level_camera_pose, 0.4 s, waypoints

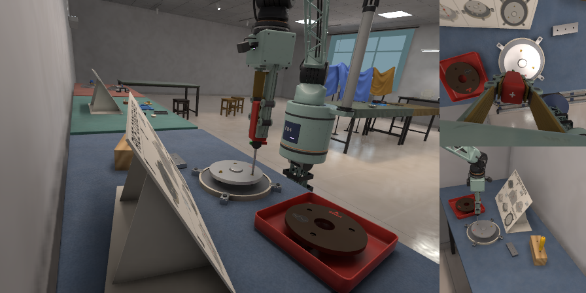R 122 144 664, 0 100 0, -23 0 97, 41. Camera 336, 2 30 95, 100 -8 0
R531536416500600500477500597041

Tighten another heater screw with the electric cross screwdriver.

R531538416500600500477500597029
